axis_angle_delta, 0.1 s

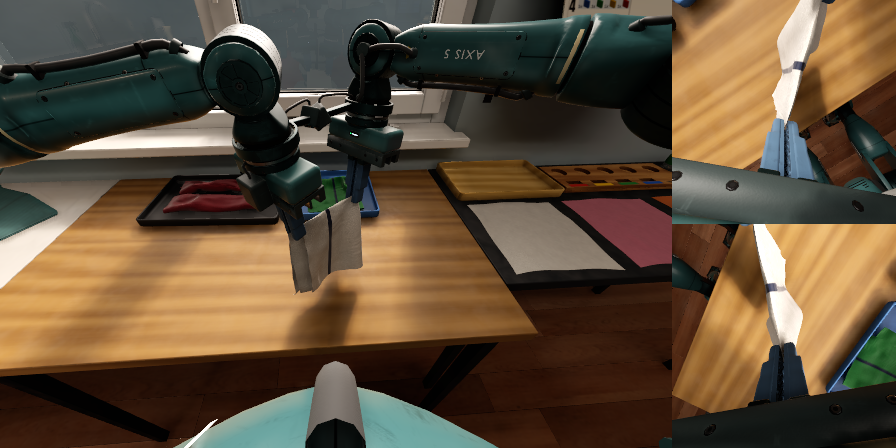R 481 -33 193, -12 10 -99, 70 72 -1, 3. L 388 60 194, 10 -10 -99, -69 -72 0, 3. Base. Head 0 41. Camera 113 0 446, 75 0 -66, 0 -100 0

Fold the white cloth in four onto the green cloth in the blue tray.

right position: -0.5 -0.6 0.0; rotation: -0.01 0.00 -1.00 8.0; gripper: 0.1
left position: 0.8 0.4 -0.1; rotation: 0.00 0.00 -1.00 7.7; gripper: 0.1
base: 0.0 0.0 0.0
